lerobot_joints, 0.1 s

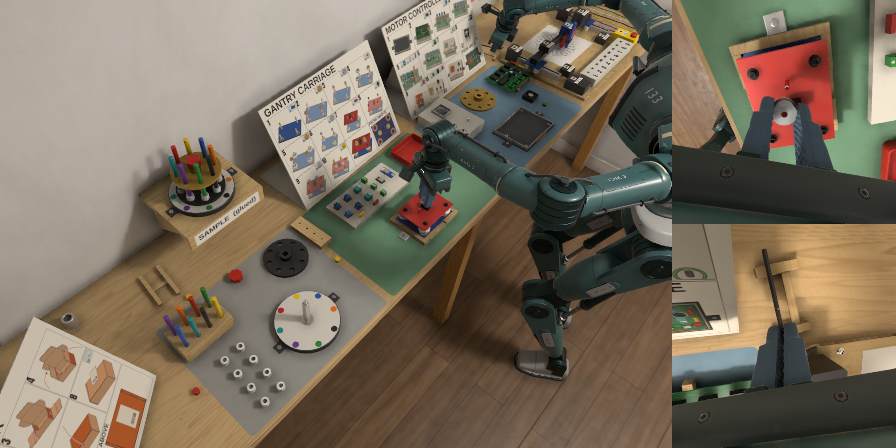R joints 88 71 -101 86 -113 76 -148, 483 -535 903, 12 -37 -92, -21 -92 34, 3. L joints 96 43 -103 79 95 -82 -105, 547 272 949, 1 1 -100, 64 -77 -1, 20. Torso joints 400. Base. Camera 472 1170 1946, 21 -59 -78, -94 -33 0
{"right_j1.pos": 87.6, "right_j2.pos": 70.8, "right_j3.pos": -101.5, "right_j4.pos": 85.7, "right_j5.pos": -113.2, "right_j6.pos": 75.8, "right_j7.pos": -148.1, "right_grip.pos": 3, "left_j1.pos": 96.0, "left_j2.pos": 42.6, "left_j3.pos": -102.9, "left_j4.pos": 78.7, "left_j5.pos": 95.2, "left_j6.pos": -82.3, "left_j7.pos": -104.5, "left_grip.pos": 18, "t1.pos": 400.3, "forward.pos": 0.0, "left.pos": 0.0, "turn_left.pos": 0.0}

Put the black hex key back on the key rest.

{"right_j1.pos": 87.1, "right_j2.pos": 70.4, "right_j3.pos": -101.6, "right_j4.pos": 84.9, "right_j5.pos": -113.2, "right_j6.pos": 75.1, "right_j7.pos": -148.6, "right_grip.pos": 0, "left_j1.pos": 95.6, "left_j2.pos": 42.3, "left_j3.pos": -102.9, "left_j4.pos": 77.9, "left_j5.pos": 95.2, "left_j6.pos": -82.1, "left_j7.pos": -105.1, "left_grip.pos": 0, "t1.pos": 400.2, "forward.pos": 0.1, "left.pos": 0.3, "turn_left.pos": 0.0}
